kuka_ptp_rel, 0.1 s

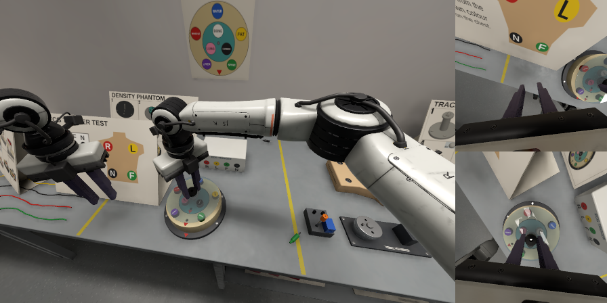R joints 96 -9 -97 70 -82 85 -148, 434 114 105, 0 0 -100, 72 -69 0, 31. L joints 120 72 -118 115 -81 87 -120, 390 348 138, 0 0 -100, 32 -95 0, 33. Torso joints 396. Base. Head 0 41. Camera 154 0 513, 75 0 -66, 0 -100 0

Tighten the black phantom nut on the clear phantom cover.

R: PTP_REL {A1 0.29, A2 0.01, A3 -0.38, A4 0.10, A5 0.36, A6 -0.34, A7 11.27}
R: GRIP(27.5)
